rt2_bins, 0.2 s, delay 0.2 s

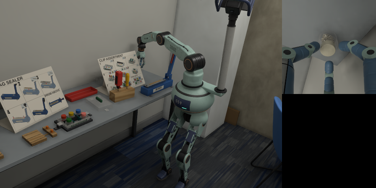R -213 -686 65, -4 -4 -100, 0 -100 4, 41, tips 0 -28 147, 25 14 146, -25 15 146. Base. Camera 1641 920 920, -69 -58 -43, -67 74 8

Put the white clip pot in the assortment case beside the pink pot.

0 128 128 127 128 128 128 203 128 128 128 126 127 128 129 127 128 128 128 128
